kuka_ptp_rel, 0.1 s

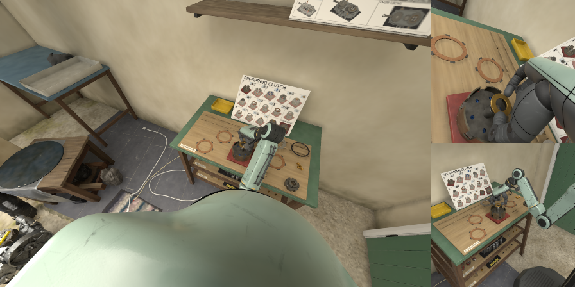R joints 3 16 118 27 -106 -34, 546 73 116, 0 0 -100, 70 71 0, 21, tips 23 28 129, 23 83 131, 8 53 79, -14 50 69. Torso joints 611. Base. Camera 58 20 767, 53 25 -81, 43 -90 0

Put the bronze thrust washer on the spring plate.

PTP_REL {A1 0.07, A2 -0.49, A3 -0.49, A4 -0.08, A5 0.85, A6 -0.50}
GRIP(5.6)
SET_thumb({thumb_x 0.4, thumb_y -1.3, thumb_z 0.6})
SET_middle({middle_x 0.0, middle_y 0.9, middle_z -1.0})
SET_ring({ring_x 0.0, ring_y 1.0, ring_z 0.1})
